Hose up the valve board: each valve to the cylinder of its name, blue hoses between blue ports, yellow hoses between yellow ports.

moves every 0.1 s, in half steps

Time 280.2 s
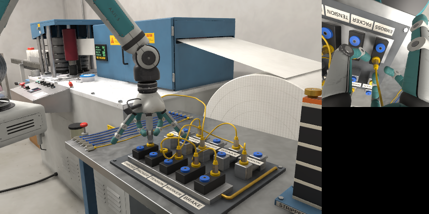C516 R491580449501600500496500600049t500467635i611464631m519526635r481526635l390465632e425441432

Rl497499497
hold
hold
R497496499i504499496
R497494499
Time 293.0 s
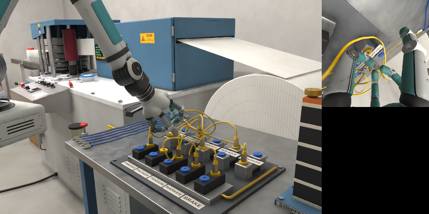C516 R509577469553577536571437532020t500483632i589471645m512515633r488514633l409471645e426442433

R497522499
R497514499
R497510497
R495506498
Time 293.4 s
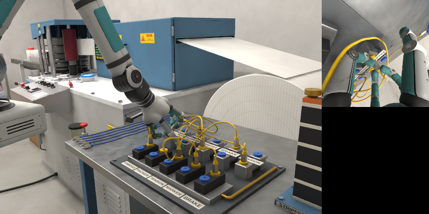C516 R509581469553577536571437532020t500483632i589471645m512515633r488514633l409471645e429444434

R495504498
R495504498
R492504497
hold
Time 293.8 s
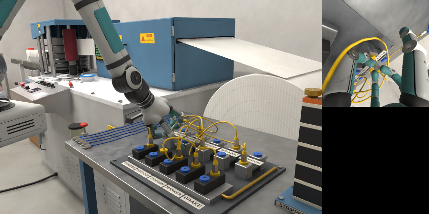C516 R509582469553577536570436532020t500484632i589471645m512515633r488515633l409471645e429444434

R491504495
R490504496
R490504496
R490504496t500501500r505495496
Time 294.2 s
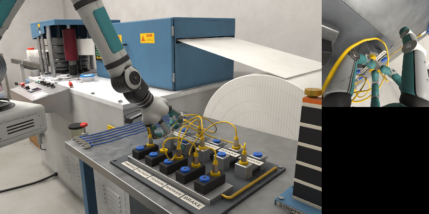C516 R508582469553577536570436532018t500488628i589471645m512516633r488515633l409471645e429444434

R489502494497500503500
hold
Rr505494496
Ri501500500
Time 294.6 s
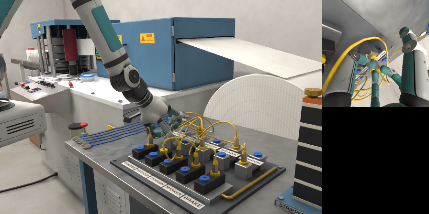C516 R507581469553577535571437532018t500488629i589471645m512515633r488515633l409471645e428443434

R500500500500500500500
hold
Rt500501500i499501500
Ri500501500
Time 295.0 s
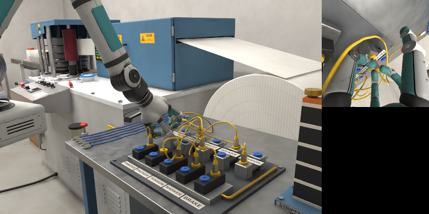C516 R508581469553577535571437532015t500488629i590471645m512513632r489513632l409471645e428443434

R497502497
Ri500500499
Ri499500500
Rm495496497r505496497
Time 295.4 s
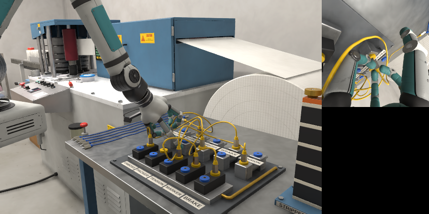C516 R508581469553577535571437532014t500488629i589471645m512513632r489513632l409471645e428443434

hold
hold
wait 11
R492506497499500503500t500502499i501499500r505496496
R490510496498500505500t500504498m493494495r507494495
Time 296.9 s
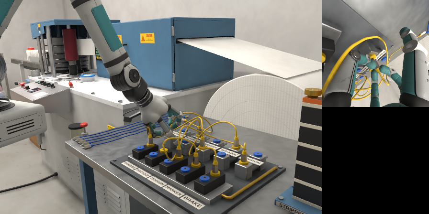C516 R507581468553577535571437532014t500489629i589471645m512513632r489513632l409471645e428443433

R490510496496500510500
R492508497495500513500t500503498r507493494
R493506499495500513500m493493495
R495504498495500513500
